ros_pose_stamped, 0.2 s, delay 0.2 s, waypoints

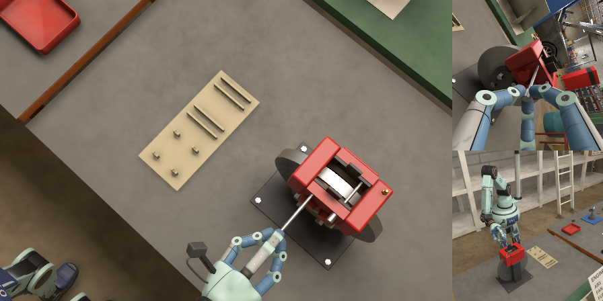R 492 -359 1020, 95 -4 -31, 12 -87 48, 7, tips 0 -12 146, 9 6 146, -10 6 146. Base. Camera 402 -332 1837, 18 15 -97, 64 -77 0
pose: {position: {x: 0.4923, y: -0.3593, z: 1.0197}, orientation: {x: 0.785, y: 0.193, z: 0.566, w: 0.165}}
gripper: {position: 0.0065}
thumb: {thumb_x: 0.0000, thumb_y: -0.0117, thumb_z: 0.1461}
index: {index_x: 0.0093, index_y: 0.0056, index_z: 0.1464}
middle: {middle_x: -0.0097, middle_y: 0.0055, middle_z: 0.1461}
base: {forward: 0.0000, left: 0.0000, turn_left: 0.000}

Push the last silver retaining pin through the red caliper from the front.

pose: {position: {x: 0.5272, y: -0.3607, z: 1.0193}, orientation: {x: 0.780, y: 0.192, z: 0.572, w: 0.167}}
gripper: {position: 0.0000}
thumb: {thumb_x: 0.0000, thumb_y: 0.0032, thumb_z: 0.1381}
index: {index_x: -0.0077, index_y: -0.0054, index_z: 0.1344}
middle: {middle_x: 0.0072, middle_y: -0.0065, middle_z: 0.1331}
base: {forward: 0.0009, left: 0.0000, turn_left: 0.000}
